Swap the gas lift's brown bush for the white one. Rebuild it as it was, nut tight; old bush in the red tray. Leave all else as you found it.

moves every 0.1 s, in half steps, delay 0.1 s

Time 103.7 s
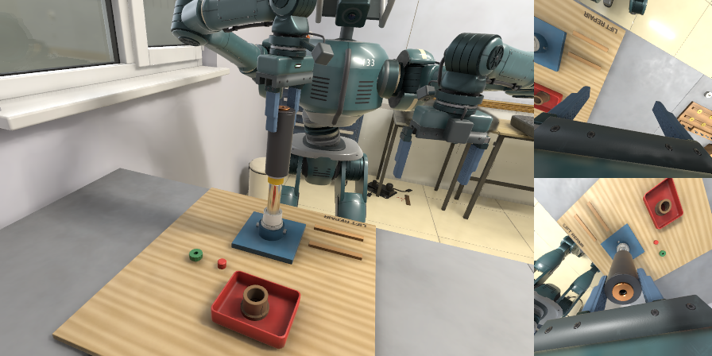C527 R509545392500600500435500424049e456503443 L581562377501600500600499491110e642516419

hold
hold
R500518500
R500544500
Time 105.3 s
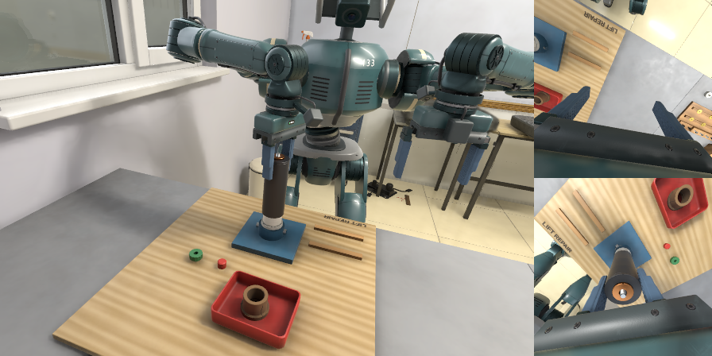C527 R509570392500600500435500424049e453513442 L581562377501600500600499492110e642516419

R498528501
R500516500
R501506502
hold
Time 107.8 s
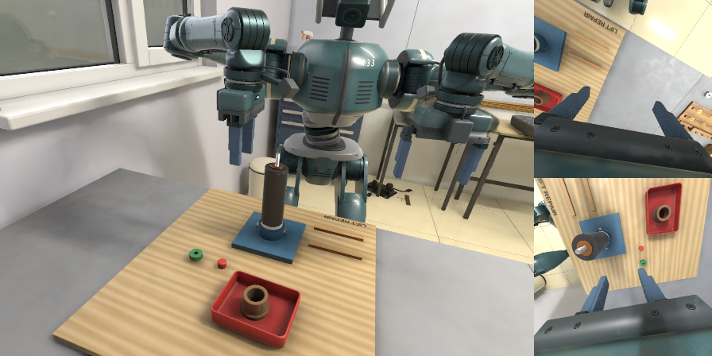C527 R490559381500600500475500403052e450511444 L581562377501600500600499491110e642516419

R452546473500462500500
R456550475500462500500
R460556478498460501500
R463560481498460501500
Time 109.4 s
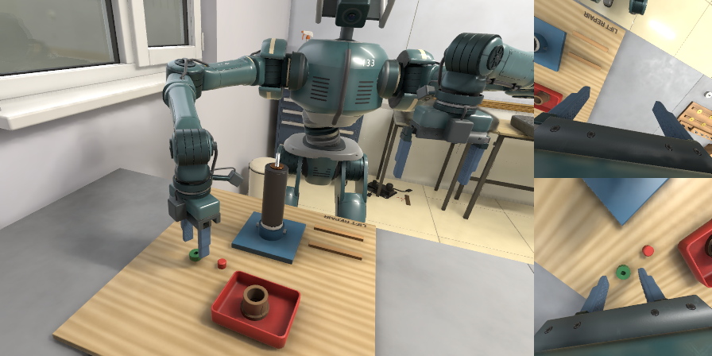C527 R470604370500600500567500426052e450535441 L581562377501600500600499491110e642516419

hold
hold
R500516500500502500489
R500532500e506508495
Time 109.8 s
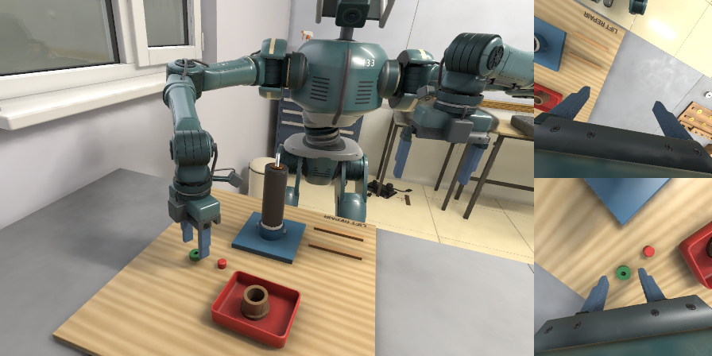C527 R470605370500600500568500426051e450535441 L581562377501600500600499491110e642516419

R500532500
R500520500500502500460
R500510500500500500500
hold
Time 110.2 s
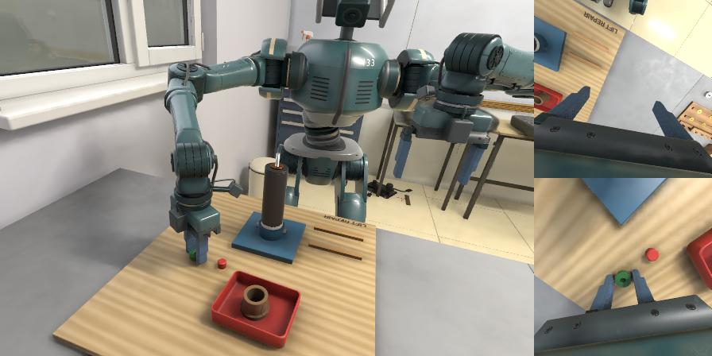C527 R470611370500600500567500425028e451537440 L581562377501600500600499491110e642516419

hold
hold
R500478500
R500456500500498500500
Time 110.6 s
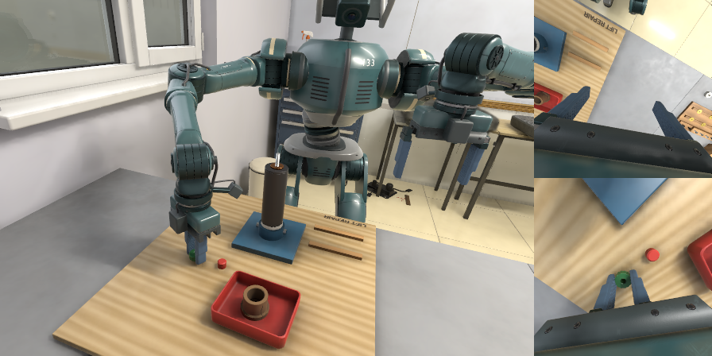C527 R470611370500600500567500426025e451537440 L581562377501600500600499491110e642516419

R500440500499488498500
R503434501500476500500
R505428502500468500500
R509420504500464500500
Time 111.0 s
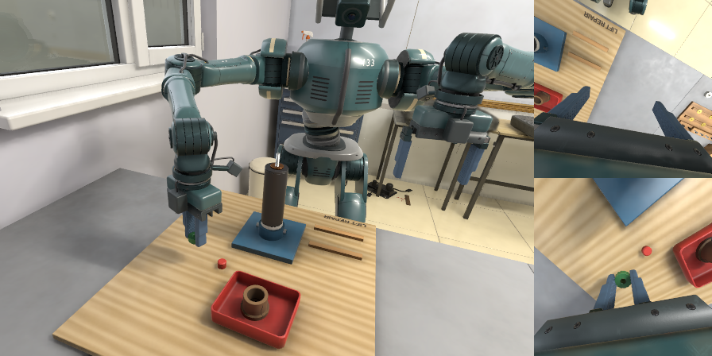C527 R471598370500600500576500434025e449532442 L581562377501600500600499491110e642516419

R513418507502462499500
R516418510502462499500
R522420511500462500500
R527422513500462500500
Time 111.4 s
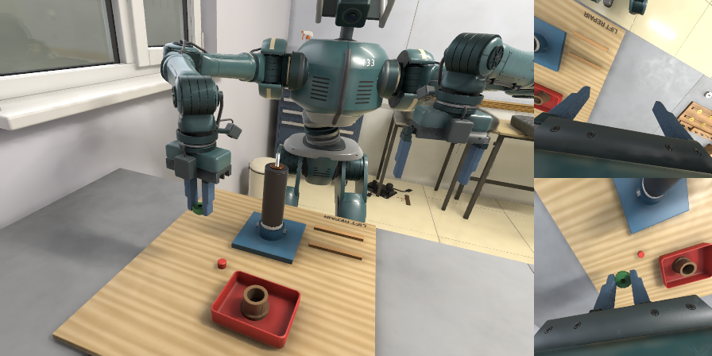C527 R474580372500600500591500458025e448525443 L581562377501600500600499491110e642516419

R533426517502460499500
R540428520502460499500e505464504
R544434525500462500500
R549438526500462500500
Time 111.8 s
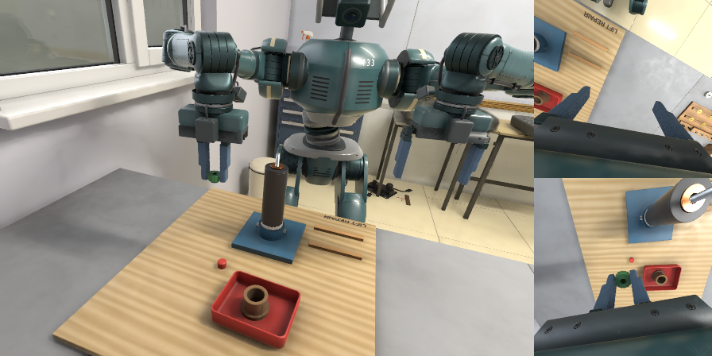C527 R481565376500600500599500486025e449518444 L581562377501600500600499491110e642516419

R555446528500462500500
R559450533500462500500
R563460535503462501500
R568466537502462499500
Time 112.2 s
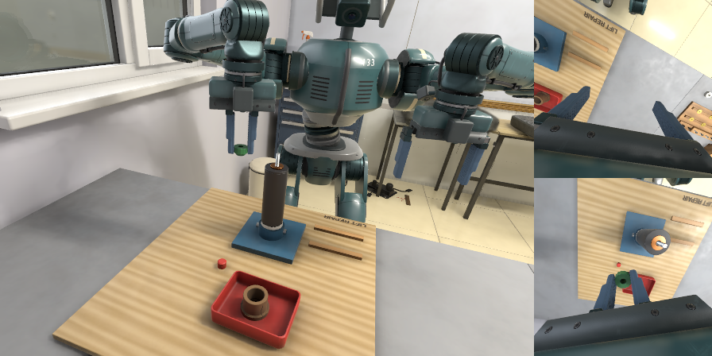C527 R493553383500600499599500514025e450513444 L581562377501600500600499491110e642516419

R571482538502462499500
R568494537500462500500
R550514528500470500500
R529528517499480498500
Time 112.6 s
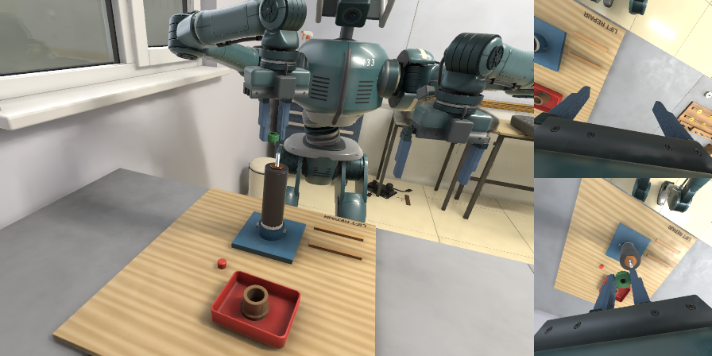C527 R507550390499600500592501540025e453511442 L581562377501600500600499491110e642516419

R513528507501490497500
R504518503e498502501
R500508500
hold
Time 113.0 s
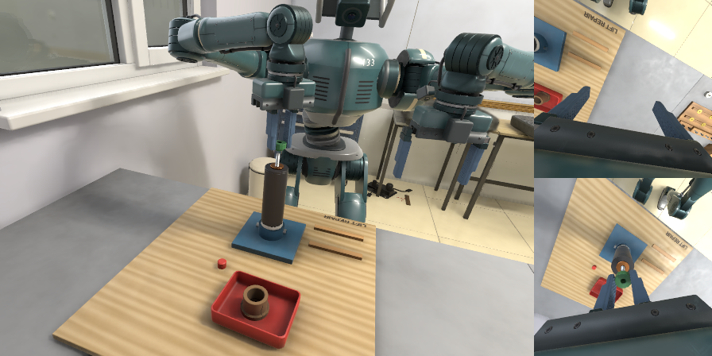C527 R509555392500600500589500546025e453512441 L581562377501600500600499491110e642516419

hold
hold
R498508501
R498514501
R498516501
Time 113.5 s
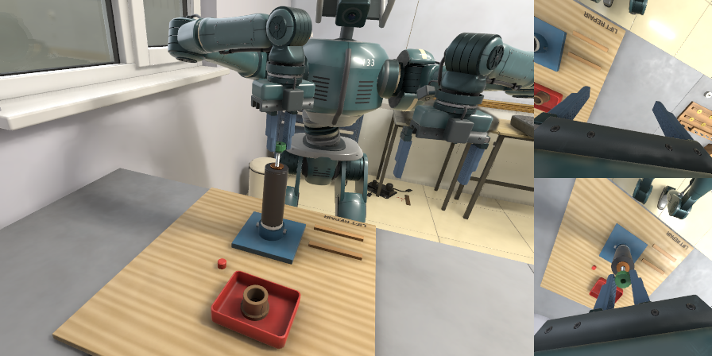C527 R509556392500600500589500546025e453512441 L581562377501600500600499491110e642516419

R500514500
R500510500
hold
hold
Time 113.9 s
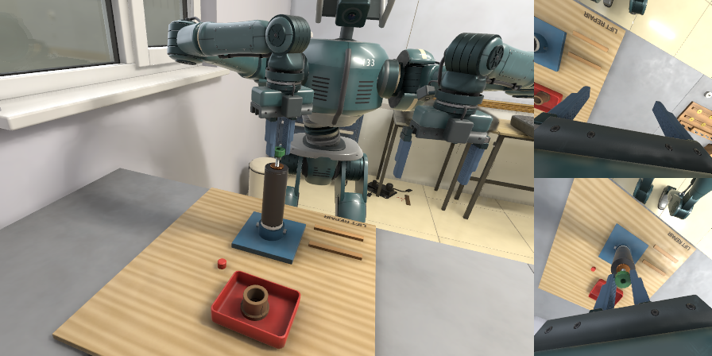C527 R509559392500600500589500546025e453514441 L581562377501600500600499491110e642516419

R500510500
R500520500
R500522500
R500516500
R500510500
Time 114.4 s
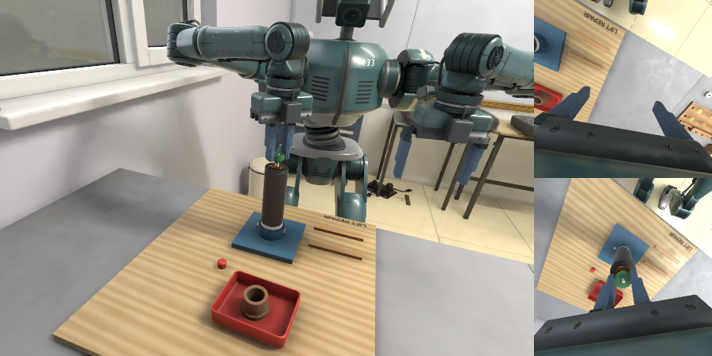C527 R509562392500600500589500546025e452515441 L581562377501600500600499491110e642516419

hold
hold
R499502498500530500500
R499502498501564502500
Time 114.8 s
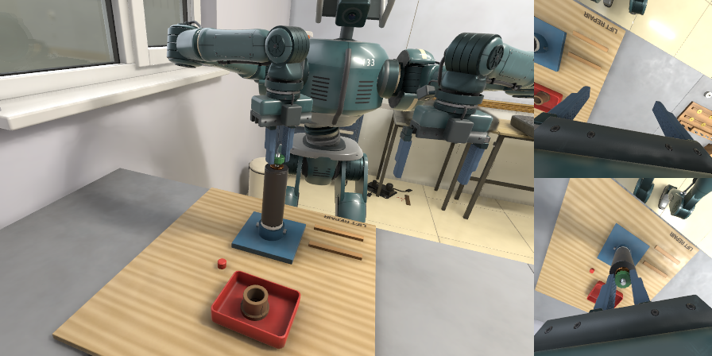C527 R509563392500600500589500546025e452516441 L581562377501600500600499491110e642516419

R499502498501590502500
R499502498500606500500e500486504
R499502498501614502500
R499502498501616502500
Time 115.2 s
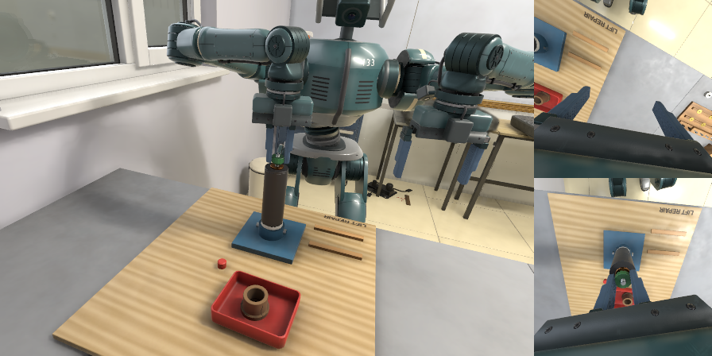C527 R509563392501600500599499489025e452514442 L581562377501600500600499491110e642516419

R498502496501616502500
R496502497501616502500e502484504
R497502499499616503500
R497502499501616502500
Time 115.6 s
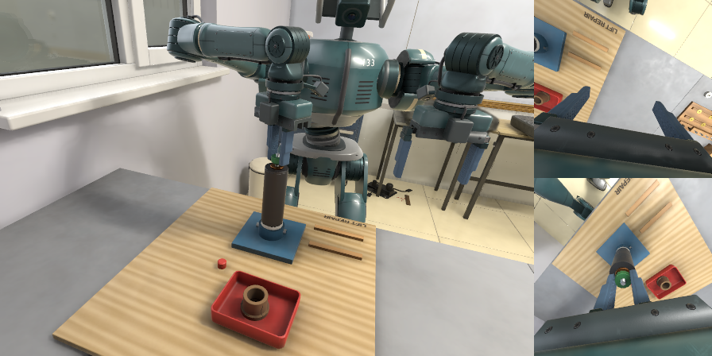C527 R510563392501600500558500419025e453512442 L581562377501600500600499492110e642516419

R497502499501616502500
R497502499501616502500e504484503
R497502499501616502500
R497502499501614502500
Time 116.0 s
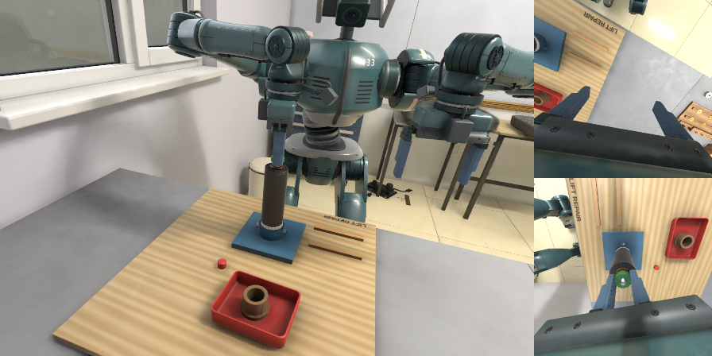C527 R510563392501600500479500402025e453509443 L581562377501600500600499491110e642516419

R496502500501614502500
R496502502503616501500e506480504
R498502501503616501500
R498502501503614501500
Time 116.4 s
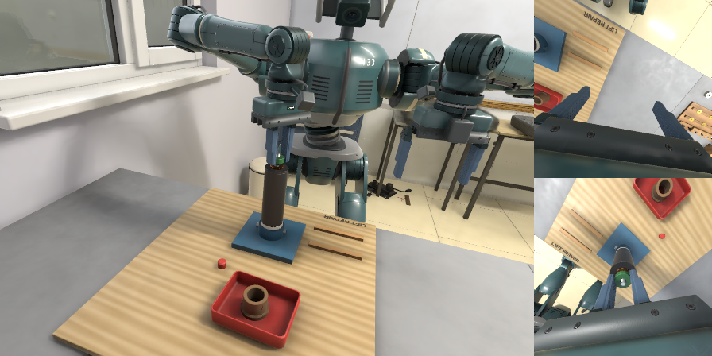C527 R509563391500600499408500460025e454505444 L581562377501600500600499491110e643516419

R498502501503614501500
R498502501503614501500
R498502501502616499500e507480505
R499502503502614499500
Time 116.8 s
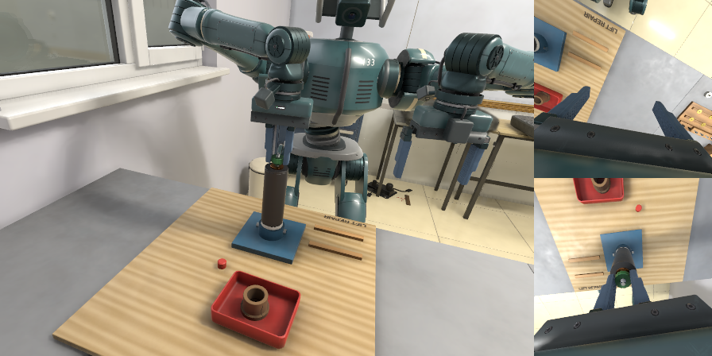C527 R509563391500600499405500531025e455503444 L581562377501600500600499491110e642516419

R499502503502614499500
R500502500502614499500
R500502500502616499500e512476505
R500500500500614500500
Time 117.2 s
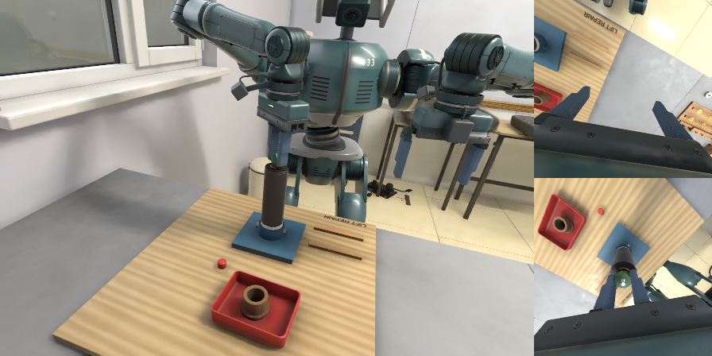C527 R509563392500600500459500591025e457499445 L581562377501600500600499491110e642516419

R500500500500598500500
R500500500500580500500
R500500500500546500500
R500500500500518500500
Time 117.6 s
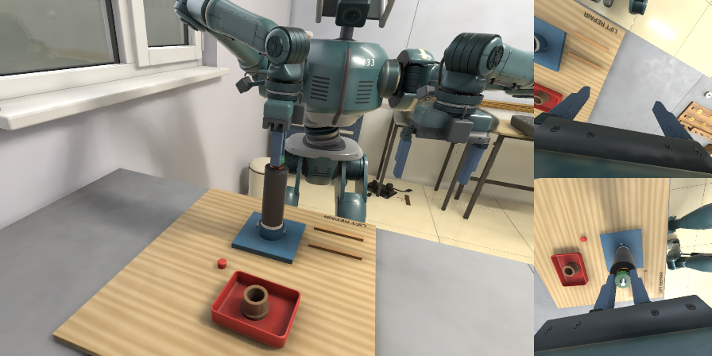C527 R509563392500600500529500596025e459494446 L581562377501600500600499491110e642516419

hold
hold
R500500500500468500511
R500500500502434499500
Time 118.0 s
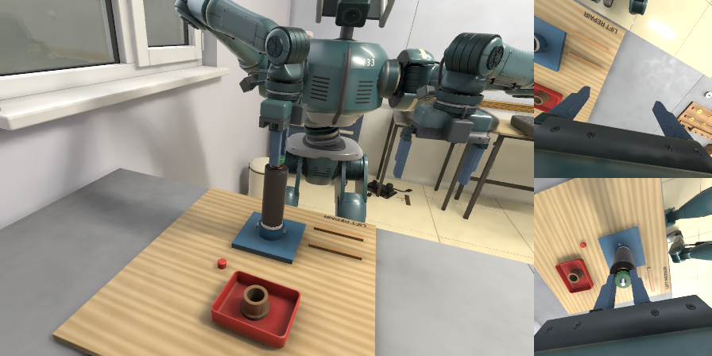C527 R509563392500600499534501594025e459494446 L581562377501600500600499491110e642516419

R500500500502408499500
R502502499500396500500
R500500500498388501500
R500500500500386500500e492516497
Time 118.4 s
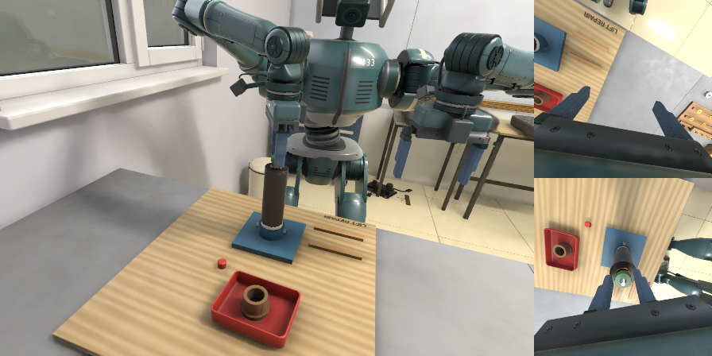C527 R509563392500600500477500597036e457498445 L581562377501600500600499491110e642516419

R500500500500386500500
R499502498500386500500
R500500500500386500500
R500500500500386500500e495512498
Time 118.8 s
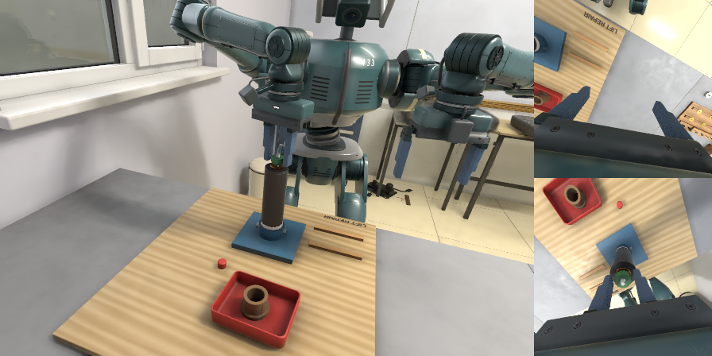C527 R509563392500600500412500548036e455502444 L581562377501600500600499491110e642516419

R500500500500386500500
R500500500502386499500
R500500500502386499500
R500500500499386498500
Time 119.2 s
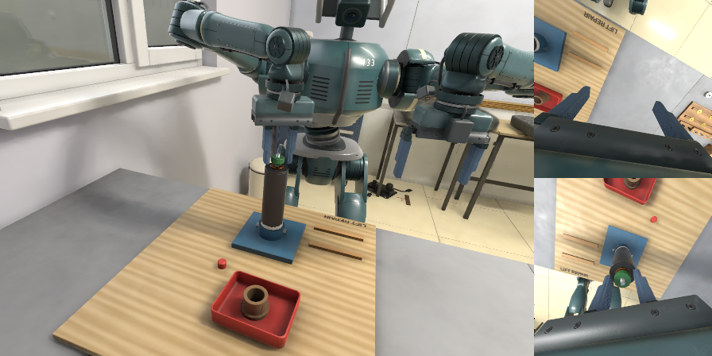C527 R509563392500600500405500468036e454505443 L581562377501600500600499491110e642516419

R500500500499386498500e495514498
R500500500500384500500
R500500500500386500500
R500502500500386500500e498512496
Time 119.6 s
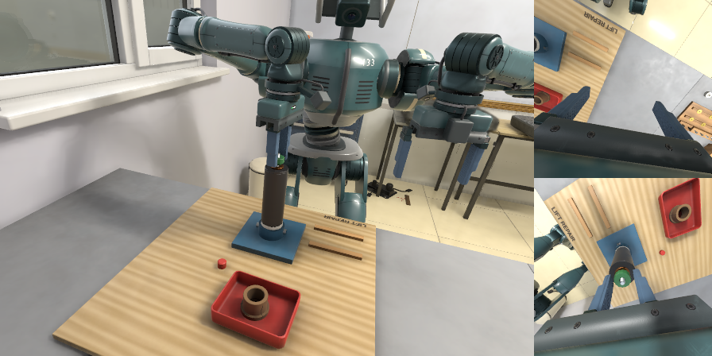C527 R509563392500600500460500408036e453509443 L581562377501600500600499491110e642516419

R500500500500386500500
R500500500500384500500
R500500500500384500500
R500500500500386500500e499508498
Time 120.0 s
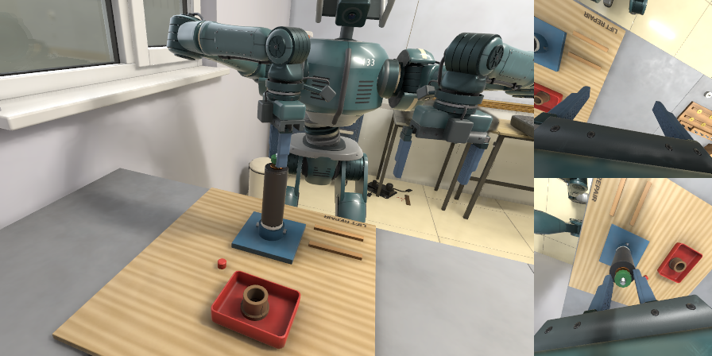C527 R509563392500600500541500409036e453512442 L581562377501600500600499491110e642516419

R500500500502386499500
R500500500502386499500
R500500500500386500500
R500500500500388500500e501506497
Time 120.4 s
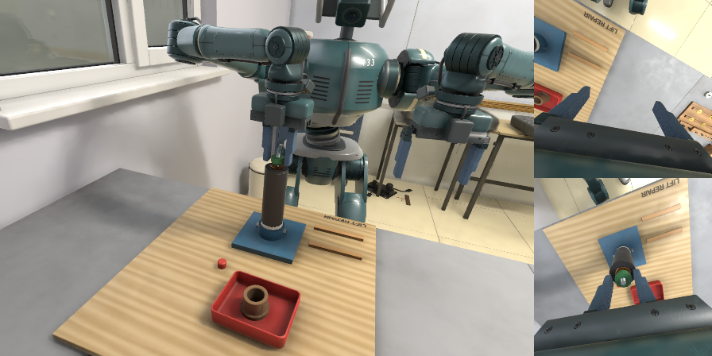C527 R509563392500600500598500479036e453515441 L581562377501600500600499491110e642516419

R500500500500400500500
R500500500500426500464
R500502500500484500500
R500502500500544500500
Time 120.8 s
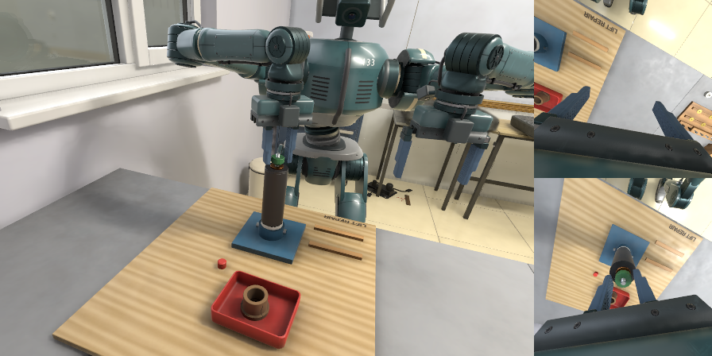C527 R509563392500600500593500538033e452516441 L581562377501600500600499491110e642516419

R499500498500586500500
R499500498500606500500e500486504
R499500498500614500500
R499500498500616500500
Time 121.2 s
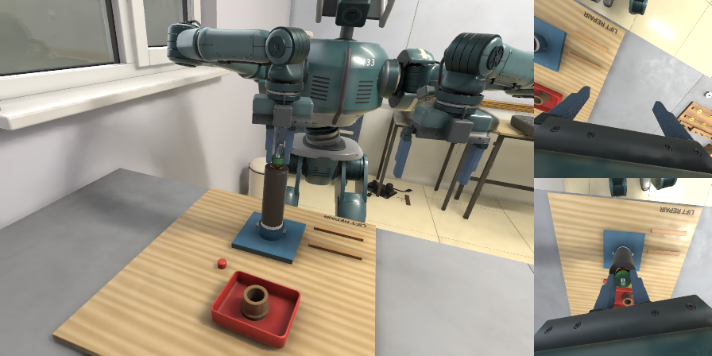C527 R509563392500600500599500489025e453514441 L581562377501600500600499491110e642516419

R499500498500616500500
R497500499501614502500e502484504
R497500499501614502500
R497500499501614502500
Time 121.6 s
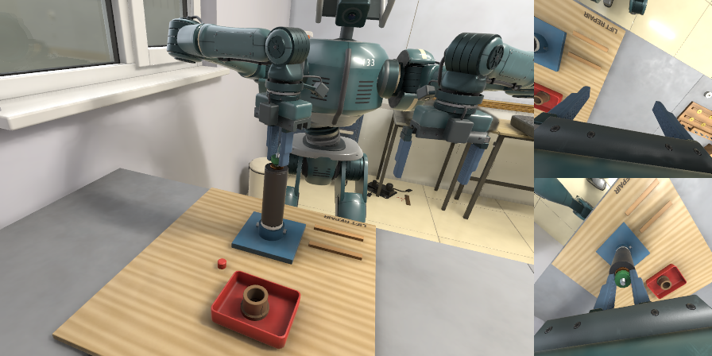C527 R509563392500600500549500413025e453511442 L581562377501600500600499492110e642516419

R497500499501616502500
R497500499501616502500e505484502
R497500499501614502500
R498500501501614502500
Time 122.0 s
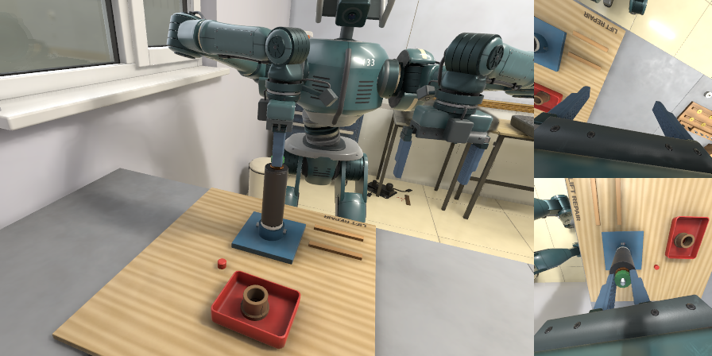C527 R509563392500600500478500402025e453510442 L581562377501600500600499491110e642516419

R498500501501614502500e506480504
R498500501501616502500
R498500501501616502500
R498500501501614502500
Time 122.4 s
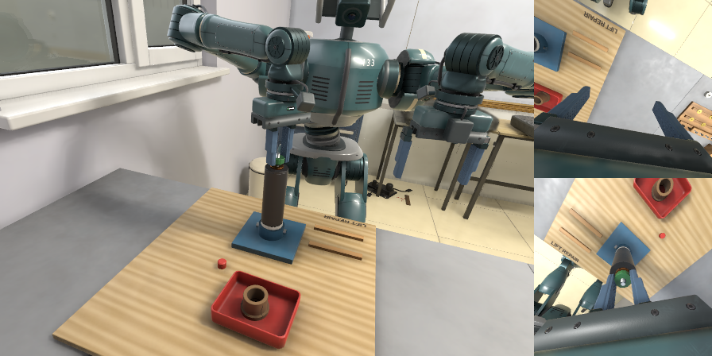C527 R509563392500600500408500460025e454505443 L581562377501600500600499491110e642516419

R498500501501614502500e506482504
R498500501501614502500
R498500501501614502500
R498500501503614501500e509480504
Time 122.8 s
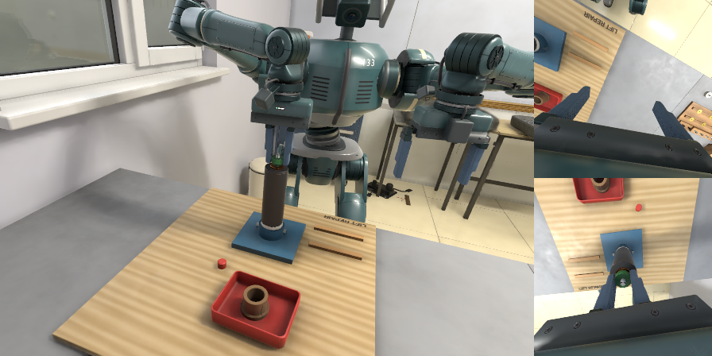C527 R509563392500600499405500531025e455503444 L581562377501600500600499491110e642516419

R498500501503616501500
R498500501501616502500
R498500501501614502500
R500500500503612501500e513476503
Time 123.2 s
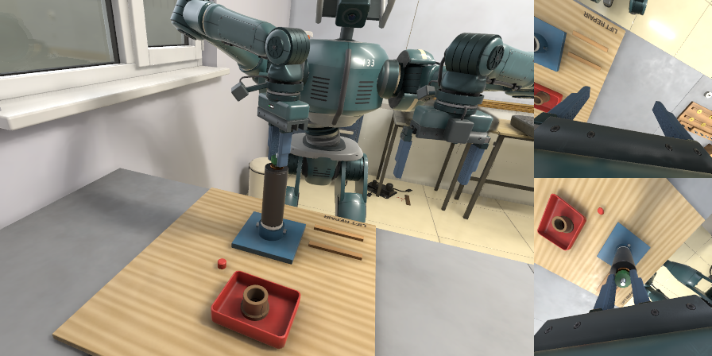C527 R509563392500600499459501591025e456499445 L581562377501600500600499491110e642516419

R500500500502600499500
R498500501500580500500
R498500501503546501500
hold
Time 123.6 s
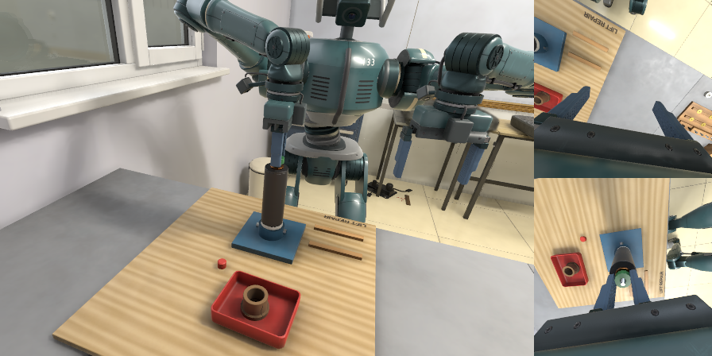C527 R509563392500600499529501596025e458495446 L581562377501600500600499491110e642516419

R500500500500504500500
R500500500500500500500
hold
R500500500500494500511
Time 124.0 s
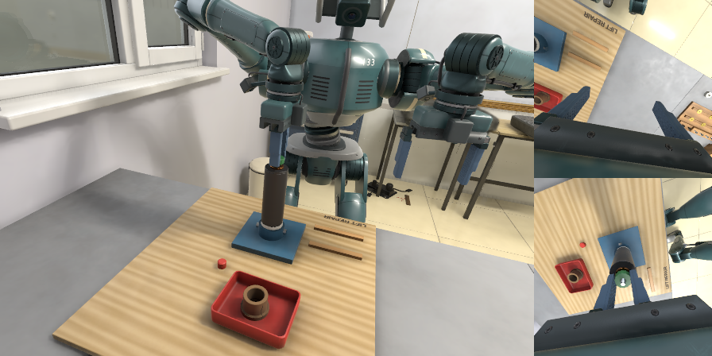C527 R509563392500600500536500593025e459494446 L581562377501600500600499491110e642516419

R500500500500470500500
R500500500500438500500
R500500500500410500500
R499500498500394500500
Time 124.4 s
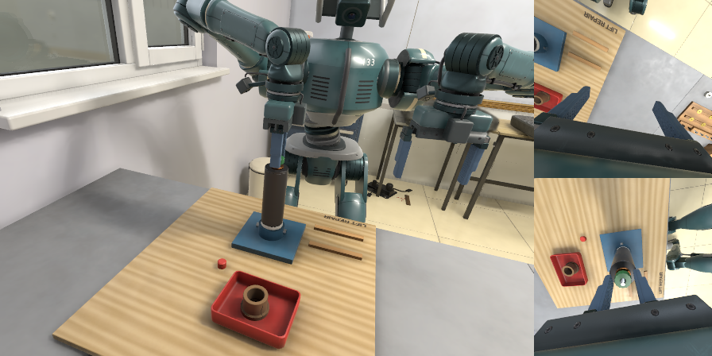C527 R509563392500600500515500599036e458496446 L581562377501600500600499491110e642516419

R500500500500388500500
R500500500500386500500e494516496
R500502500500386500500
R500500500500384500500
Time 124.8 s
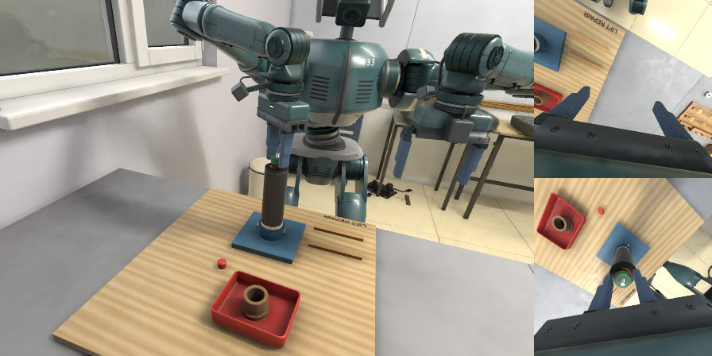C527 R509563392500600500440500580036e456500445 L581562377501600500600499491110e643516419

R500500500502384499500
R500500500500386500500e495514498
R500500500499386498500
R500500500499386498500
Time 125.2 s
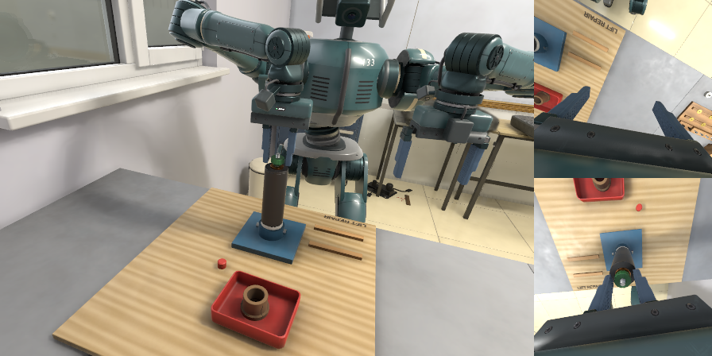C527 R509564392500600500400500509036e455504444 L581562377501600500600499491110e642516419

R500500500500386500500
R500500500500386500500e498512496
R500500500500386500500
R500500500500384500500
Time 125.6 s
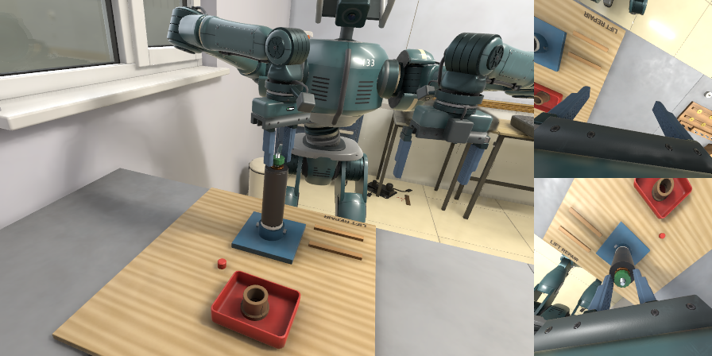C527 R509563392500600500434500425036e454508443 L581562377501600500600499491110e642516419

R500500500500386500500
R500500500500386500500e498510496
R500500500500386500500
R500502500500386500500
